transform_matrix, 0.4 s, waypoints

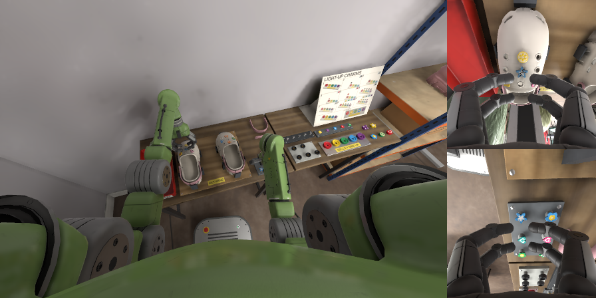R 395 -260 35, 3 -16 -99, 98 19 0, 21, tips 18 -19 130, 18 19 131, -18 19 131, -18 -18 131. L 492 154 126, -29 -6 -96, 18 -98 0, 22, tips 18 19 131, 18 -19 131, -18 -19 131, -18 19 131. Base. Head -5 60. Camera 99 -6 776, 50 -4 -87, -9 -100 0
right matrix: -0.183 0.982 0.033 0.395 0.969 0.186 -0.165 -0.260 -0.168 0.002 -0.986 0.035; gripper: 0.021; thumb: 0.018 -0.019 0.130; index: 0.018 0.019 0.131; middle: -0.018 0.019 0.131; ring: -0.018 -0.018 0.131
left matrix: 0.940 0.183 -0.289 0.492 0.174 -0.983 -0.057 0.154 -0.295 0.003 -0.956 0.126; gripper: 0.022; thumb: 0.018 0.019 0.131; index: 0.018 -0.019 0.131; middle: -0.018 -0.019 0.131; ring: -0.018 0.019 0.131
base: 0.000 0.000 0.000
head: -0.086 1.047

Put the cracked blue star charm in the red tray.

right matrix: -0.182 0.983 0.032 0.395 0.968 0.185 -0.170 -0.260 -0.173 0.000 -0.985 0.014; gripper: 0.022; ring: -0.018 -0.019 0.131
left matrix: 0.937 0.183 -0.297 0.487 0.174 -0.983 -0.056 0.151 -0.302 0.001 -0.953 0.106; gripper: 0.023; index: 0.018 -0.020 0.131; middle: -0.018 -0.020 0.131; ring: -0.018 0.020 0.131
head: -0.083 1.046
